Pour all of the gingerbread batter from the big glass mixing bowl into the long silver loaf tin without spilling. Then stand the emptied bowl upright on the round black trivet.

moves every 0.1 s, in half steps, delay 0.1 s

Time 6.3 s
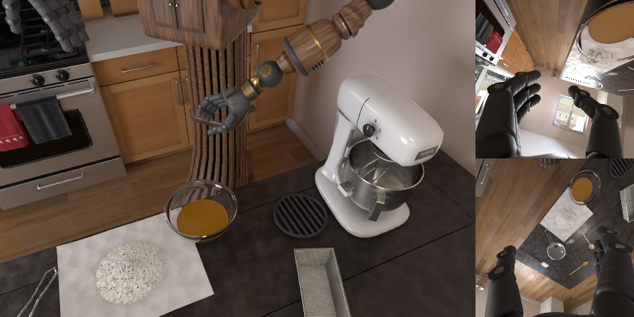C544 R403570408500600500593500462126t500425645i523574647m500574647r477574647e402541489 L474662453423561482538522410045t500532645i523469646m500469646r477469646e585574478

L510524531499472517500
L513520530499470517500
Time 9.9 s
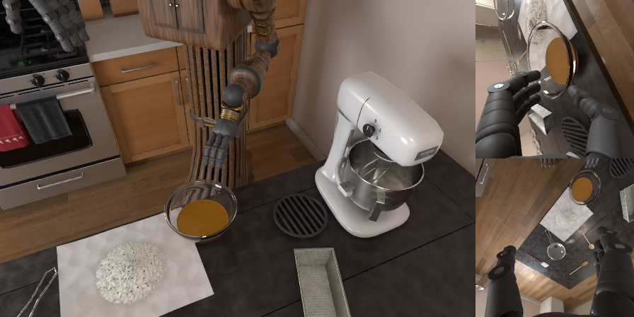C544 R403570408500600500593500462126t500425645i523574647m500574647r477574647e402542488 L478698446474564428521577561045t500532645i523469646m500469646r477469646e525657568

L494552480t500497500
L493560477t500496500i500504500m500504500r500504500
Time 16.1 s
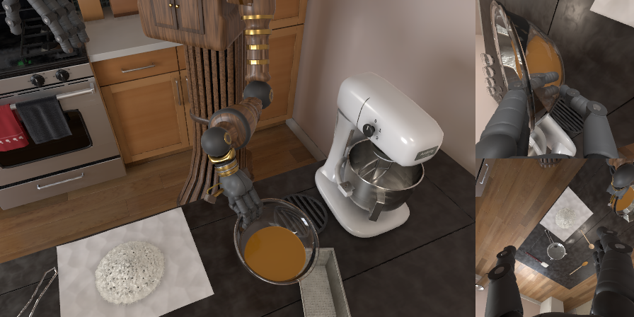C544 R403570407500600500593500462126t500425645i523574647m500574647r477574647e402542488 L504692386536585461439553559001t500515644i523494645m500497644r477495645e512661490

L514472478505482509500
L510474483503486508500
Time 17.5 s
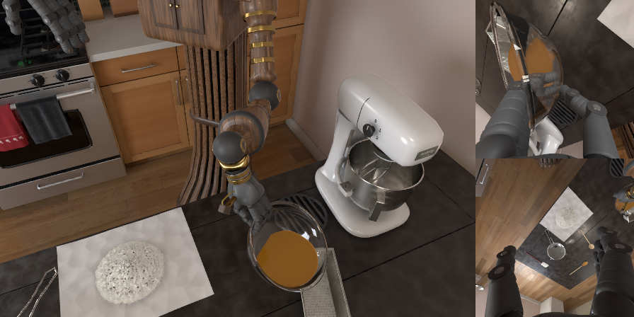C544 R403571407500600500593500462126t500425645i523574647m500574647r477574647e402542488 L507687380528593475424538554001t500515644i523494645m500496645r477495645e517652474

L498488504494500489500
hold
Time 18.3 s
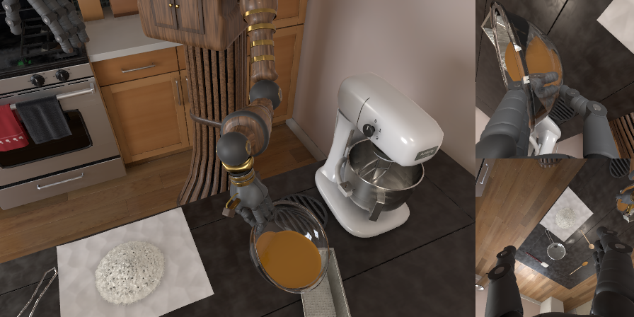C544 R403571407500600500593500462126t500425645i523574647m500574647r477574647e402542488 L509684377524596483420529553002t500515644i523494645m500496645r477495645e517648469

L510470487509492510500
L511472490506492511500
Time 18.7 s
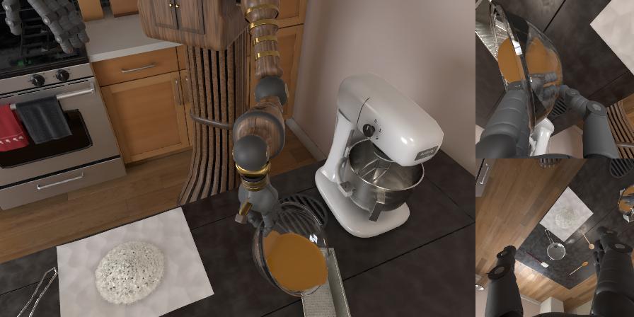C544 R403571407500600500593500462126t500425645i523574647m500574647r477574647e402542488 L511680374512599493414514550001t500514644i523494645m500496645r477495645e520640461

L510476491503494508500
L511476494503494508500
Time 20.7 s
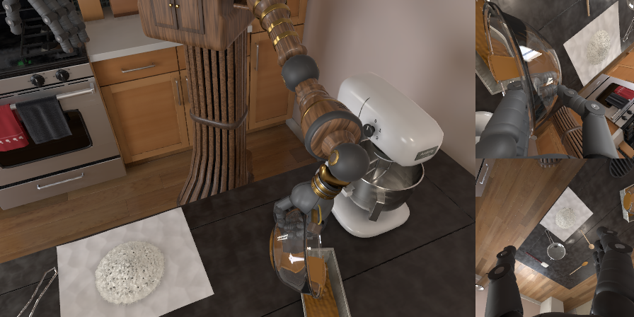C544 R403570408500600500593500462126t500425645i523574647m500574647r477574647e402542488 L525669366458591502412459524000t500511643i523492647m500494646r477493646e537618450

L520480500498488514500t500474484i500518491
L521480503500488515500
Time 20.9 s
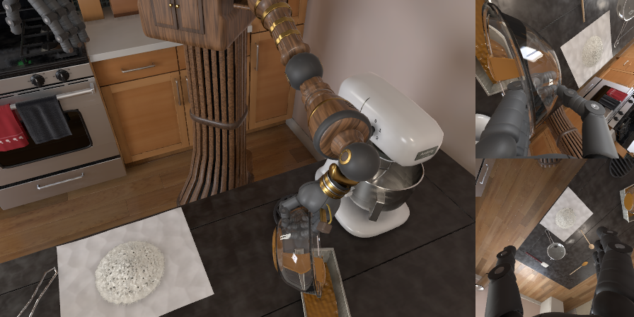C544 R403570408500600500593500462126t500425645i523574647m500574647r477574647e402542488 L527668365452588500414453520000t500510643i523491647m500494646r477493645e539616450

L521482503500486515500
L521480503502486516500
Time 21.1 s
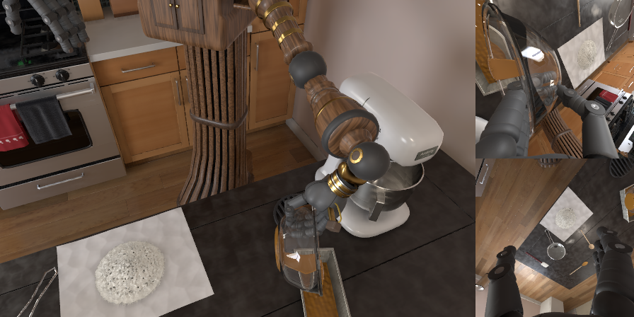C544 R403570408500600500593500462126t500425645i523574647m500574647r477574647e402542488 L529666365447585498416448516000t500510643i523491647m500494646r477493645e542615451

L519482506502486516500
L515484505502486514500t500475485m500509496r500520488
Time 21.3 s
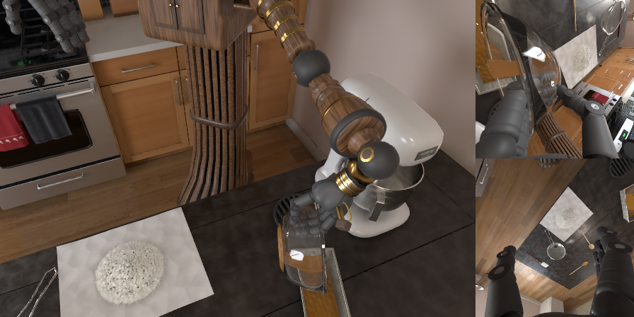C544 R403570408500600500593500462126t500425645i523574647m500574647r477574647e402542488 L531665365440580494420441510000t500510643i523491647m500494646r477493645e544615451

L513488506504490511500
L505488504502494505500
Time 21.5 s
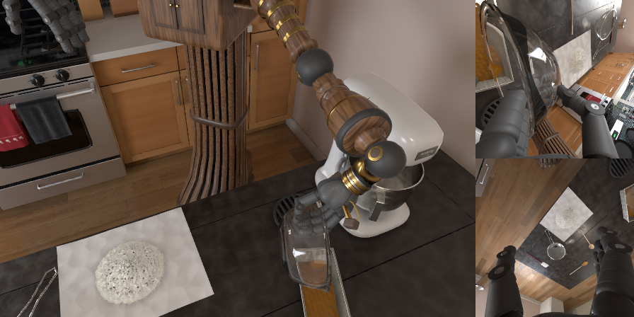C544 R403570408500600500593500462126t500425645i523574647m500574647r477574647e402542488 L533664365436577492423437505000t500510643i523491647m500494646r477493645e546615452

L501490503499498502500
hold
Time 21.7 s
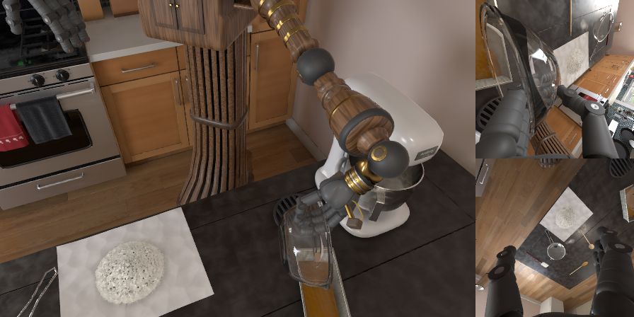C544 R403570408500600500593500462126t500425645i523574647m500574647r477574647e402542488 L533664365435576492424435503000t500510643i523491647m500494646r477493645e547614452

L501490503
Lt500476486i500519490
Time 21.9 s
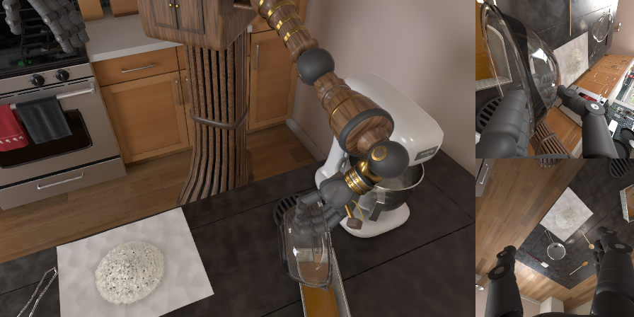C544 R403570408500600500593500462126t500425645i523574647m500574647r477574647e402542488 L533664365435576492424435503000t500510643i523491647m500494646r477493645e547614453

hold
hold
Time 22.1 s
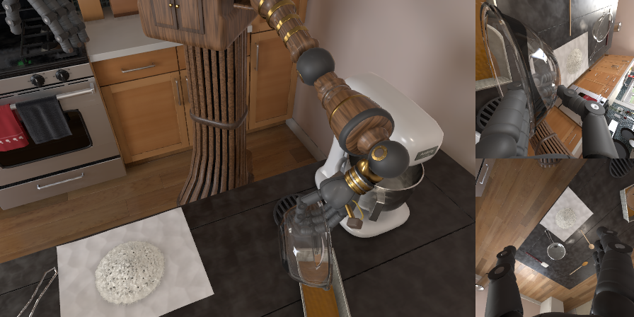C544 R403570408500600500593500462126t500425645i523574647m500574647r477574647e402542488 L533664365435576492424435503000t500510643i523491647m500494646r477493645e547614453

hold
L501492503500500500500
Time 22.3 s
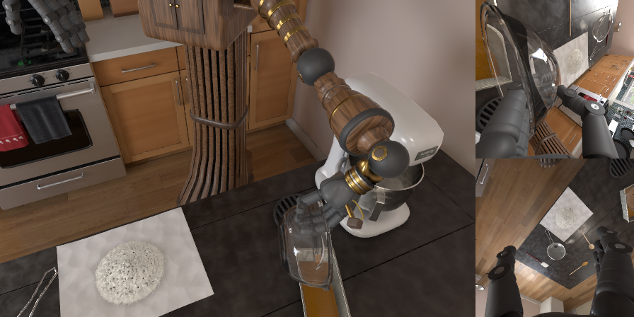C544 R403570408500600500593500462126t500425645i523574647m500574647r477574647e402542488 L533664365435576492424435503000t500510643i523491647m500494646r477493645e547614453

hold
hold
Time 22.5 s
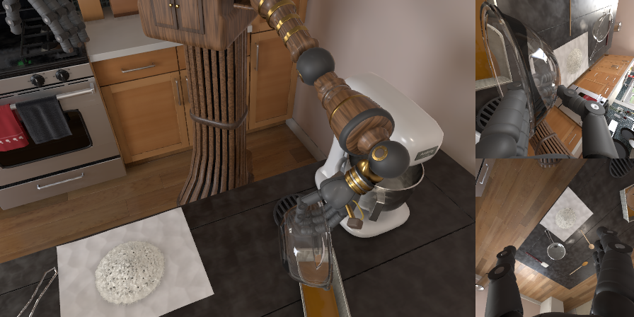C544 R403570408500600500593500462126t500425645i523574647m500574647r477574647e402542488 L533664365435576492424435503000t500510643i523491647m500494646r477493645e547614452

hold
hold
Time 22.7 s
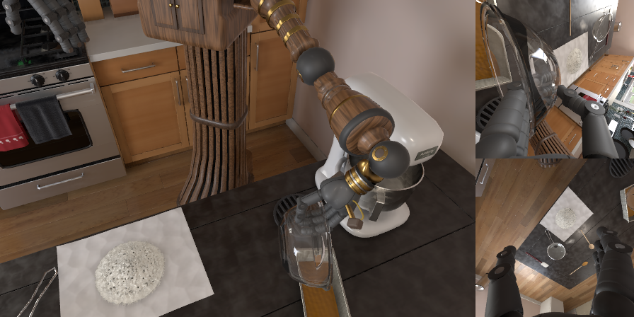C544 R403570408500600500593500462126t500425645i523574647m500574647r477574647e402542488 L533664365435576492424435503000t500510643i523491647m500494646r477493645e547614452

hold
L498494504
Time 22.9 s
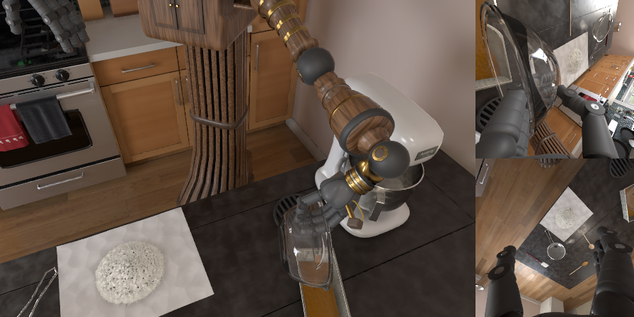C544 R403570408500600500593500462126t500425645i523574647m500574647r477574647e402542488 L533664365435576492424435503000t500510643i523491647m500494646r477493645e547614452

Lt500477487i500520489m500510495
hold
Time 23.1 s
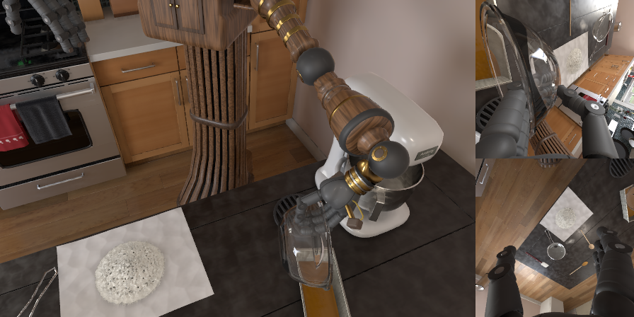C544 R403570408500600500593500462126t500425645i523574647m500574647r477574647e402542488 L533664365435576492424435503000t500510643i523491647m500494646r477493645e547614452

hold
L490494502501502494500
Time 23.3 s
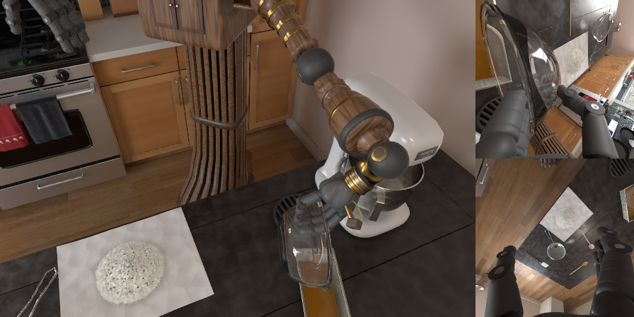C544 R403570408500600500593500462126t500425645i523574647m500574647r477574647e402542488 L533664365435576492424435503000t500510643i523491647m500494646r477493645e547614452

L479496502503504488500
L470498500505504483500
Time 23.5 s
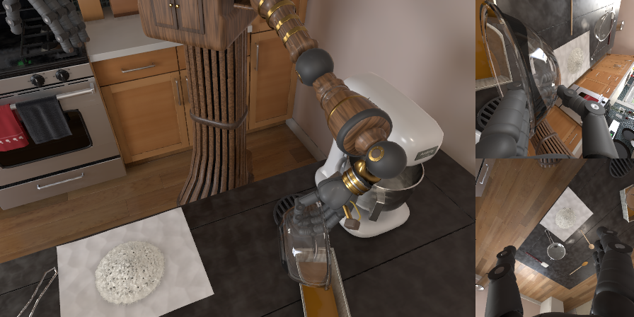C544 R403570408500600500593500462126t500425645i523574647m500574647r477574647e402542488 L532664365436577493423436504000t500510643i523491647m500494646r477493645e546614452

L463498499506506476500
L457500498506506472500
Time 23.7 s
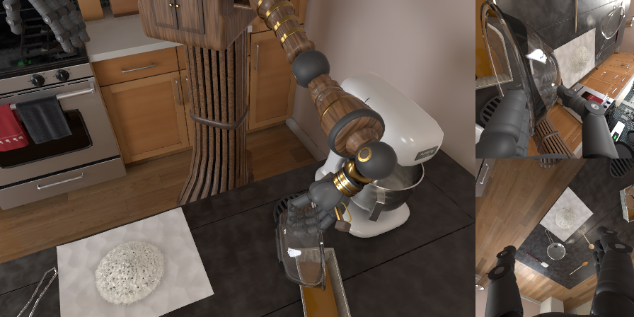C544 R403570408500600500593500462126t500425645i523574647m500574647r477574647e402542488 L528665365443582496418443504000t500510643i523491647m500494646r477493645e544615451

L454504499506506468500
L453506501504506467500
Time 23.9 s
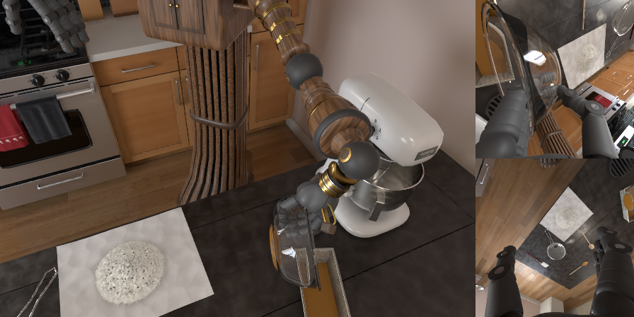C544 R403570408500600500593500462126t500425645i523574647m500574647r477574647e402542488 L524666364452588499412452504000t500510643i523492647m500494646r477493645e539616450

L455508502502506466500
L458510506501504463500
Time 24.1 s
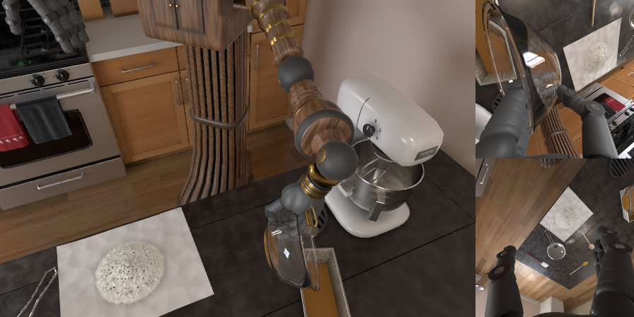C544 R403570408500600500593500462126t500425645i523574647m500574647r477574647e402542488 L520668364461592501408460506000t500510643i523492647m500494646r477493645e534618449

L462508507499504462500
L466506507498504464500
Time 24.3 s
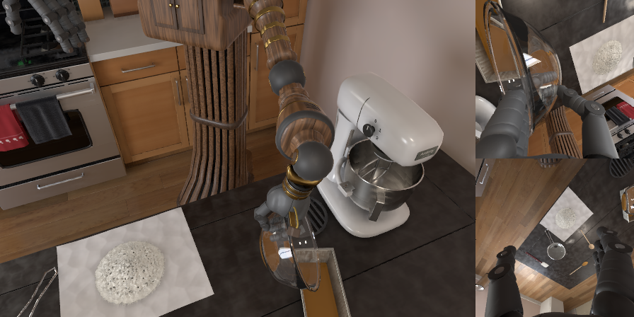C544 R403570408500600500593500462126t500425645i523574647m500574647r477574647e402542488 L515670365476597502403476507000t500510643i523492646m500494646r477493645e529621449

L468504508497504463500
L471504511497502463500
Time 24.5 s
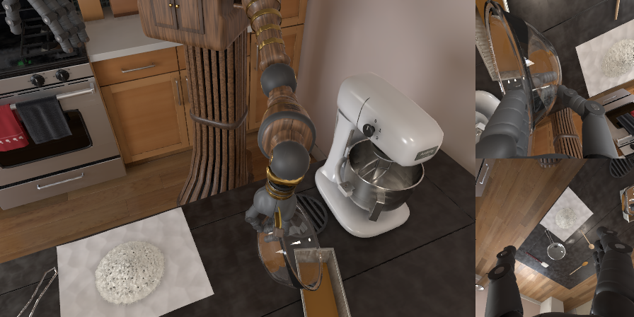C544 R403570408500600500593500462126t500425645i523574647m500574647r477574647e402542488 L512672365486599502401485509000t500511643i523492646m500494646r477492645e523623449

L475506513495502463500
L477508516495502463500t500477488m500509496r500521488
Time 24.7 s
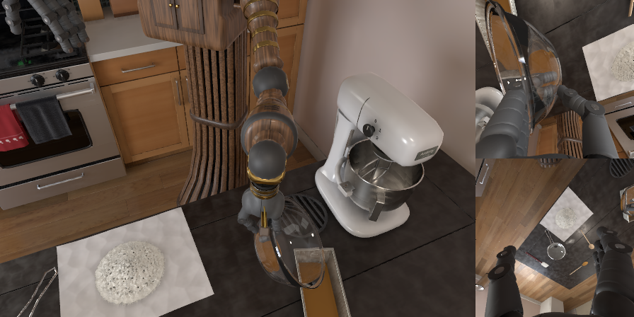C544 R403570408500600500593500462126t500425645i523574647m500574647r477574647e402542488 L508673366501600501401501510000t500511643i523492646m500495646r477493645e518626450

L478510519495502463500
L481510522494504460500
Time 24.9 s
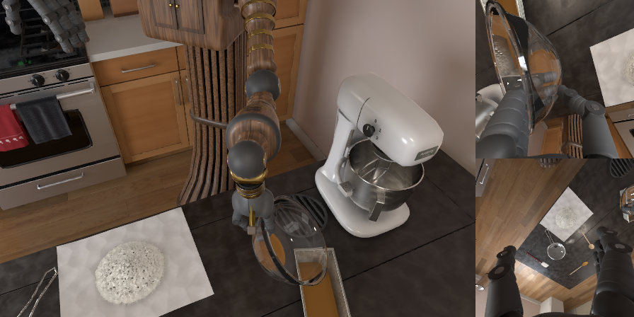C544 R403570408500600500593500462126t500425645i523574647m500574647r477574647e402542488 L507675367511599499401511510000t500511643i523492646m500495646r477493645e513630452

L484512526494504460500
L489512530493502462500
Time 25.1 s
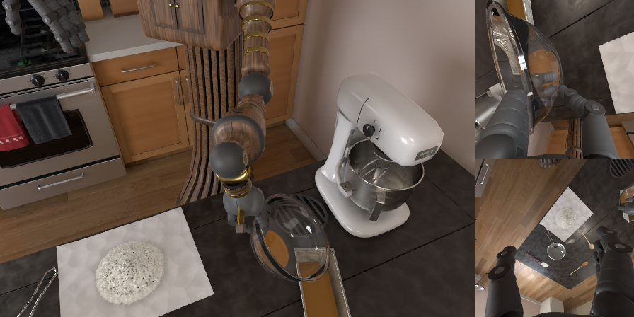C544 R403570408500600500593500462126t500425645i523574647m500574647r477574647e402542488 L505677369524597497404524511000t500511644i523492646m500495646r477493645e508633454

L494514534495502463500
L498520543496502461500
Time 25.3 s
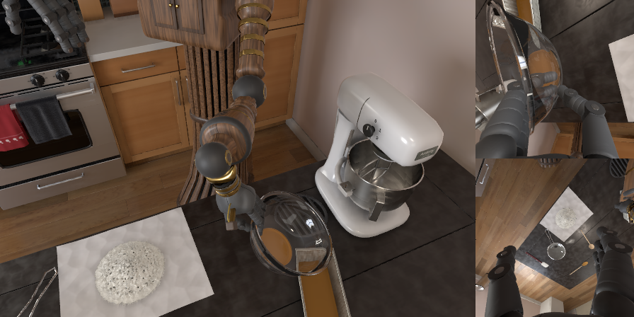C544 R403570408500600500593500462126t500425645i523574647m500574647r477574647e402542488 L504679372536593494408537512000t500511644i523493646m500495646r477493645e504637458

L502522549494502458500
L507524558494502458500
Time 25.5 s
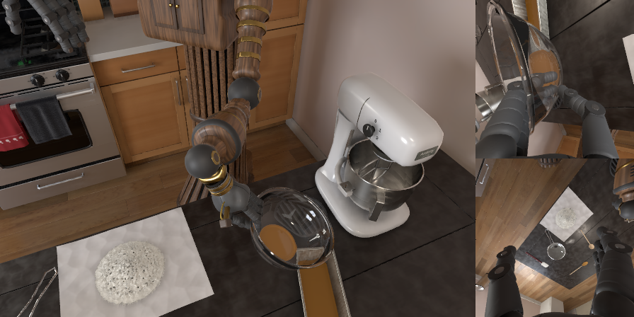C544 R403570408500600500593500462126t500425645i523574647m500574647r477574647e402542488 L505683377551586492415551512000t500512644i523493646m500495646r477493645e501642462

L512528567496500461500
L515534579496498461500
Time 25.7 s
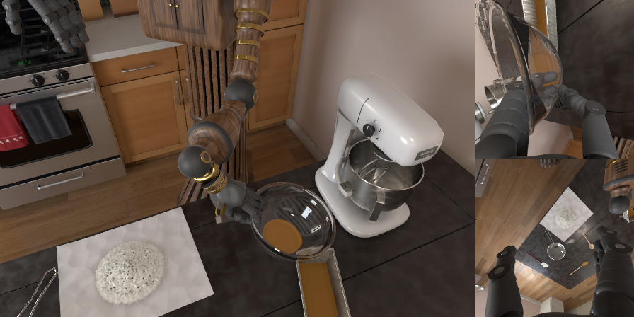C544 R403570408500600500593500462126t500425645i523574647m500574647r477574647e402542488 L506686383561578490423562511000t500512644i523493646m500495646r477493645e498647469

L519536585495496463500
L520538588496496470500
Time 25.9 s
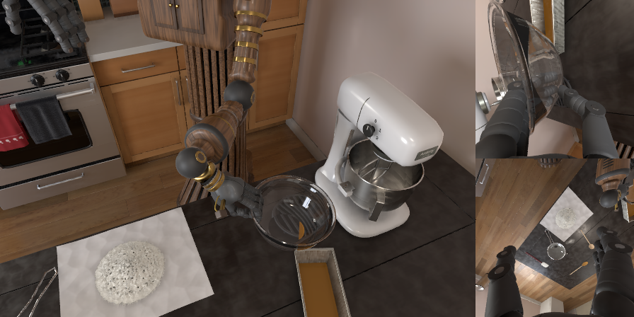C544 R403570408500600500593500462126t500425645i523574647m500574647r477574647e402542488 L508691392570570490431571510000t500512644i523493646m500495646r477493645e497653477

L521542586497494477500
L518546582498494486500
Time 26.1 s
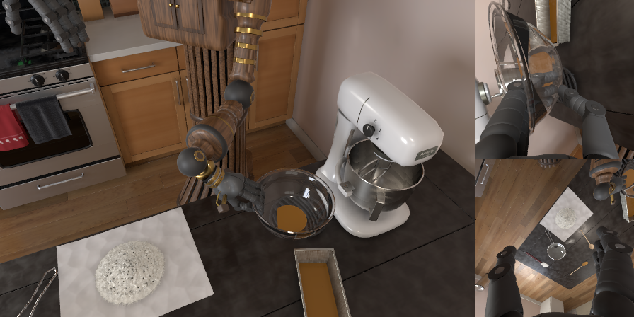C544 R403570408500600500593500462126t500425645i523574647m500574647r477574647e402542488 L510696402576564490436577508000t500512644i523493646m500495646r477494645e497658486

L514548576499494493500
L512546567501494498500
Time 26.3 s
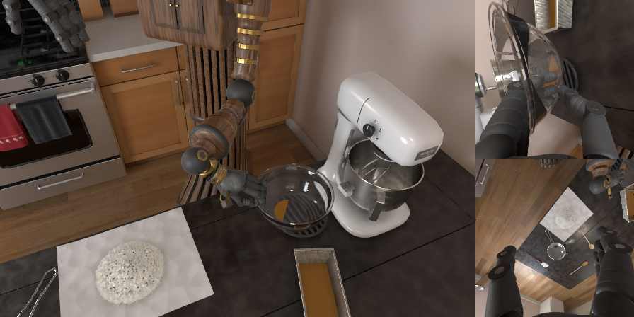C544 R403570408500600500593500462126t500425645i523574647m500574647r477574647e402542488 L512701410578562491438578506000t500512644i523493646m500495646r477494645e499662494

L511538555502494501500
L508528541501494498500
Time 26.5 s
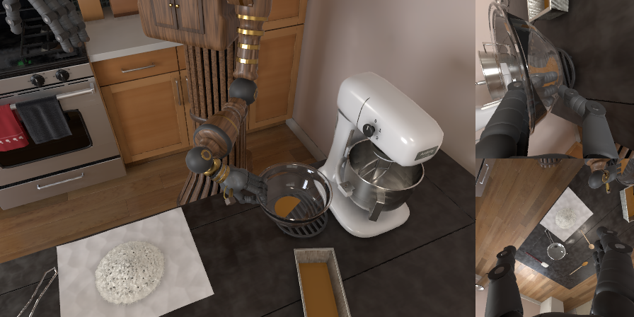C544 R403570408500600500593500462126t500425645i523574647m500574647r477574647e402542488 L514707417576564493436577505000t500512644i523493646m500495646r477494645e500665500

L504520530501496498500
L499508517
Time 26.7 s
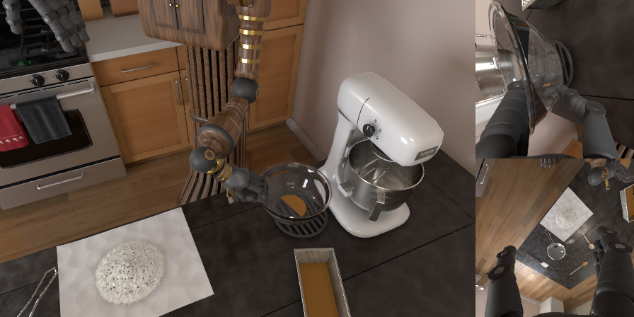C544 R403570408500600500593500462126t500425645i523574647m500574647r477574647e402542488 L515711421576565495435576504000t500512644i523493646m500495646r477494645e502666503

L499498506501500494500
hold
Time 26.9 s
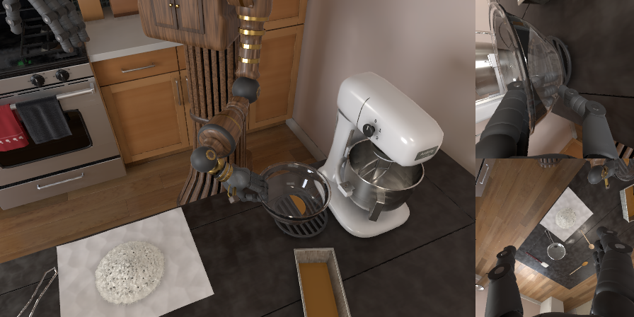C544 R403570408500600500593500462126t500425645i523574647m500574647r477574647e402542488 L515712422575566495434575504000t500512644i523493646m500495646r477494645e503666505

L497492501500500491500
hold
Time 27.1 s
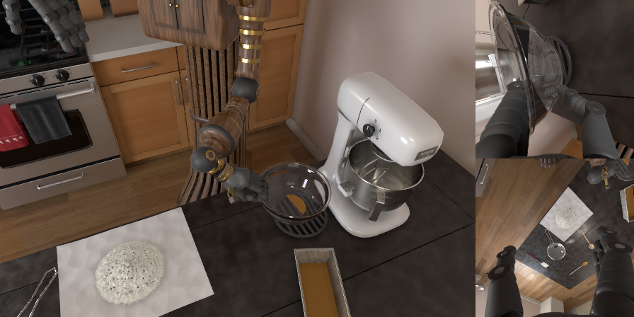C544 R403570408500600500593500462126t500425645i523574647m500574647r477574647e402542488 L515712422575565495435576504000t500512644i523493646m500495646r477494645e503666505

L498494504
L501496503
